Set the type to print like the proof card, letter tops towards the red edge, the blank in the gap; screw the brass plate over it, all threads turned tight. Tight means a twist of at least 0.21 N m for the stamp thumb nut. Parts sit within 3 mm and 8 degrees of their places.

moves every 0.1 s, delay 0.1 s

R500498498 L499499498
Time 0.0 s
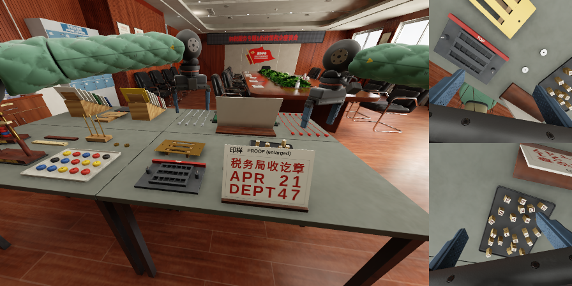C529 R600555380500600500404500471110e686520289 L485546398500600500596500529110e384509322

R499499498
hold
Re498496504 Le504501505
hold
Re500495504 Le504499505
Re500494504 Le503499506
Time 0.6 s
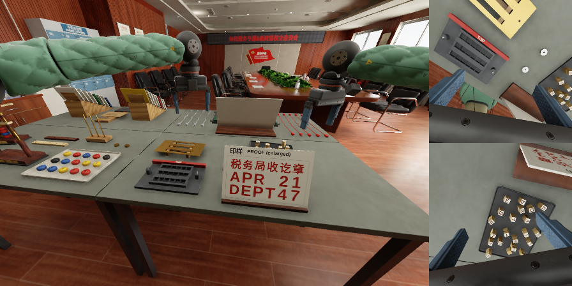C529 R600556379500600500404500471110e686521289 L485547398500600500596500529110e384510322

Re500493504 Le503497506
Re500493504 L499500499e503498506
R500499499e500493504 Le503497506
Re501492505 Le502496506
Re501492505 Le502495506
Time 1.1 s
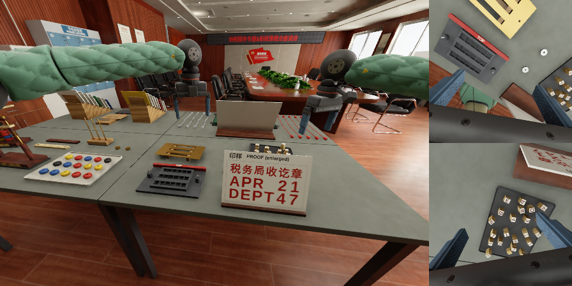C529 R600561380500600500404500471110e687525290 L485553398500600500596500529110e383513322

Re501491505 Le502494506
Re501492505 Le502494506
Re501491505 Le502493506
R500499498e501491504 Le502493506
Re501491504 Le502493506
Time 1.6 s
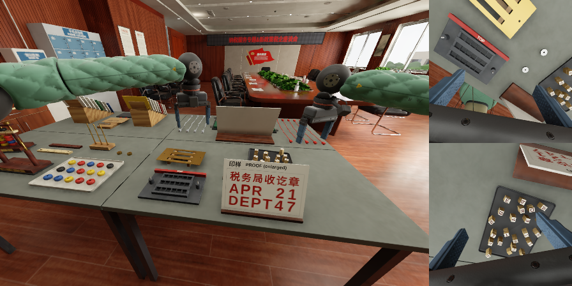C529 R600571380500600500404500471110e689533291 L484563398500600500596500529110e382517323

R500499497e501491504 Le503493506
Re501491504 Le503494507
R501499497e501492504 Le503493507
Re501491503 Le503492507
Re501491503 Le503492506
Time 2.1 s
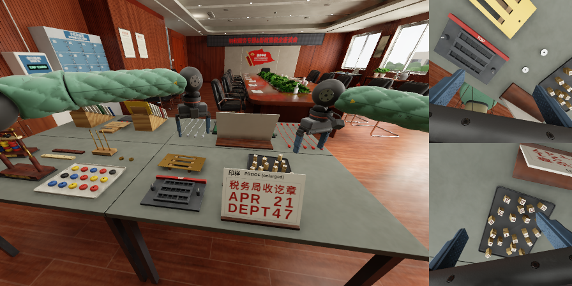C529 R600582379500600500404500471110e690543292 L484574398500600500596500529110e380522324

Re501493503 Le503493506
Re500493503 Le504493506
Re500491502 Le504494506
R501498497e500490503 Le504494506
Re500489503 Le504494506
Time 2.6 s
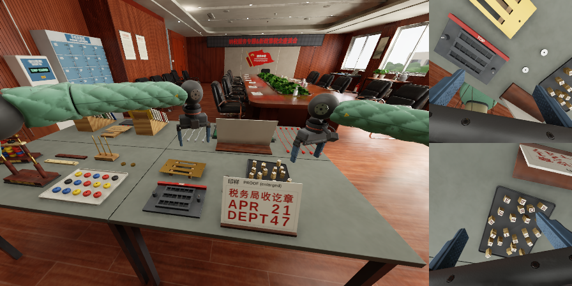C529 R600593379500600500404500471110e690546291 L484584397500600500596500529110e379527325

Re500492504 Le504494506
Re500493505 Le504494506
Re500494506 Le504493506
Re500494506 Le505493506
Re500497506 Le505494506
